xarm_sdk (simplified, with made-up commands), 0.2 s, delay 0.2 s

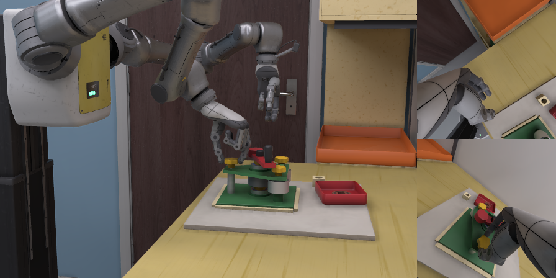R 478 -13 110, 2 0 -100, 100 0 2, 18, tips 15 26 134, 17 71 135, 7 48 68, -11 47 60. L 547 289 188, 0 -71 -71, 0 -71 71, 30, tips 15 -27 135, 26 -74 136, 7 -74 135, -11 -43 71. Base. Camera 675 -1395 411, -18 97 -18, 98 18 0
right.set_servo_cartesian([478.3, -12.8, 110.3, 178.9, 0.2, 90.0])
right.set_gripper_position(146)
right.move_thumb(14.5, 25.8, 134.0)
right.move_index(16.7, 71.3, 134.9)
right.move_middle(7.3, 48.5, 68.0)
right.move_ring(-10.8, 46.7, 60.5)
left.set_servo_cartesian([547.3, 289.2, 188.1, 134.9, 0.0, 0.2])
left.set_gripper_position(248)
left.move_thumb(14.7, -27.4, 134.5)
left.move_index(25.8, -73.9, 135.6)
left.move_middle(7.0, -73.9, 135.1)
left.move_ring(-10.8, -43.3, 70.9)
base.move(0.0, 0.0, 0.0)

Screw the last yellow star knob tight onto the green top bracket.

right.set_servo_cartesian([477.6, -12.2, 112.5, 179.0, 0.3, 102.2])
right.set_gripper_position(214)
right.move_thumb(13.4, 19.2, 134.0)
right.move_index(16.7, 79.8, 135.2)
right.move_middle(7.3, 47.5, 71.0)
right.move_ring(-10.8, 45.7, 63.5)
left.set_servo_cartesian([547.3, 289.6, 187.9, 134.9, 0.0, 0.2])
left.move_thumb(14.7, -27.7, 134.6)
left.move_index(25.7, -73.9, 135.6)
left.move_middle(7.0, -73.8, 135.5)
left.move_ring(-10.8, -43.9, 70.3)
base.move(-0.1, -0.1, 0.0)
